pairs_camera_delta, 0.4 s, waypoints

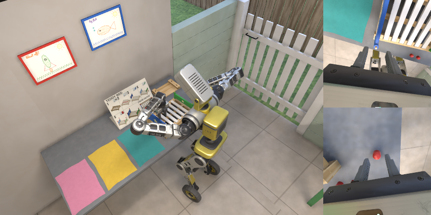R 375 -48 2087, 8 66 74, 74 -54 40, 40. L 7 63 1728, 7 66 75, 72 -55 42, 45. Base. Camera 1606, -7 -66 -75

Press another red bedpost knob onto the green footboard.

R: position x=+2 y=+23 z=+26 | L: position x=+0 y=+0 z=+0
